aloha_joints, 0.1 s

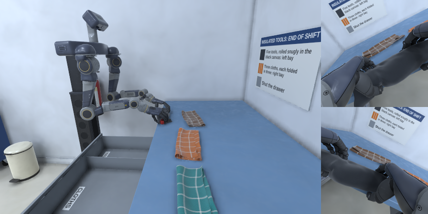R joints -1 -5 -13 99 0 -36 15, 496 -80 828, 32 26 -91, 94 0 33, 53, tips 15 14 124, 21 82 125, 4 82 125, -13 80 122, -27 82 109. L joints 41 -6 -54 98 -4 -38 16, 498 62 829, 30 -25 -92, -95 0 -31, 61, tips 17 -12 124, 21 -88 125, 4 -87 125, -13 -88 121, -27 -85 109. Torso joints 613. Base. Camera 631 -1213 1282, -12 95 -30, 99 11 -4
[0.707, -0.097, -0.948, 1.716, -0.063, -0.671, 0.275, 0.63, 0.017, -0.012, 0.124, 0.021, -0.088, 0.125, 0.004, -0.087, 0.125, -0.013, -0.088, 0.121, -0.027, -0.085, 0.109, -0.013, -0.093, -0.219, 1.731, 0.004, -0.628, 0.261, 0.55, 0.015, 0.014, 0.124, 0.021, 0.082, 0.125, 0.004, 0.082, 0.125, -0.013, 0.080, 0.122, -0.027, 0.082, 0.109, 0.613, 0.000, 0.000, 0.000]

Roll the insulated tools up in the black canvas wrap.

[0.707, -0.116, -0.937, 1.719, -0.062, -0.655, 0.255, 0.47, 0.015, -0.023, 0.123, 0.021, -0.079, 0.125, 0.004, -0.082, 0.125, -0.013, -0.085, 0.121, -0.027, -0.082, 0.109, -0.014, -0.108, -0.221, 1.735, -0.007, -0.601, 0.266, 0.45, 0.015, 0.023, 0.123, 0.021, 0.077, 0.125, 0.004, 0.080, 0.125, -0.013, 0.077, 0.122, -0.027, 0.079, 0.109, 0.613, 0.000, 0.000, 0.000]
